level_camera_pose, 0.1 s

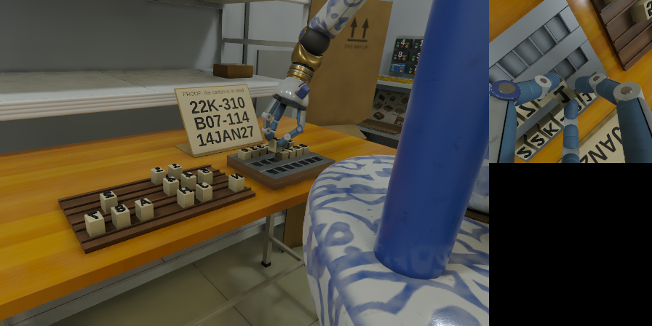R 84 226 754, -33 91 -24, -87 -20 45, 24, tips 0 -22 146, 13 7 143, -20 12 146. Base. Camera 315, 2 37 93, 100 -5 0
R521556439467591476413480545024t500500500i500500500m500500500 B500500500

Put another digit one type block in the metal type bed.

R521559439467591476413480545009t500505498i501501500m505493497
